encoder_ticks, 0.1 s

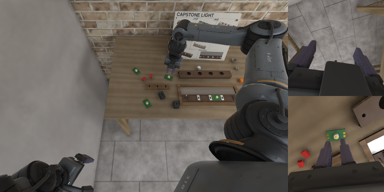R joints 81 83 -98 93 -73 -2 -7, 380 -563 912, 0 0 -100, -96 -27 0, 23. L joints 141 21 -132 134 -45 21 -155, 340 121 1077, 0 0 -100, 20 -98 0, 94. Torso joints 454. Base. Head -52 63. Camera 199 -50 1568, 28 -36 -89, -79 -62 0
2972,2995,931,3101,1214,2026,1973,23,3647,2287,544,3575,1540,2291,288,94,454,0,0,2048,1457,2765

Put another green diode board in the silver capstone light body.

2958,2988,926,3091,1233,2025,1982,26,3647,2288,544,3575,1539,2291,288,94,454,0,0,2048,1459,2765
